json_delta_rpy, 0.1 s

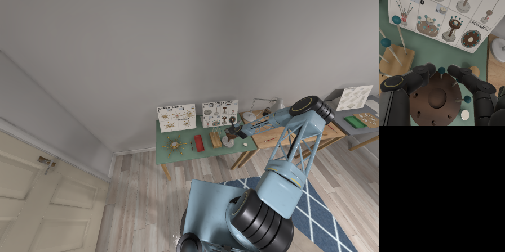R 828 -50 991, 67 14 -73, 46 -85 26, 20, tips 0 -24 176, 30 123 158, 0 20 178, -30 123 158. Base. Camera 13 217 2012, 60 11 -79, 18 -98 0

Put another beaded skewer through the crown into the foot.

{"arm": {"position": {"x": 0.7, "y": 1.4, "z": 4.1}, "index": {"index_x": 0.0, "index_y": 0.0, "index_z": -1.0}, "ring": {"ring_x": 0.0, "ring_y": 0.0, "ring_z": -1.0}}}
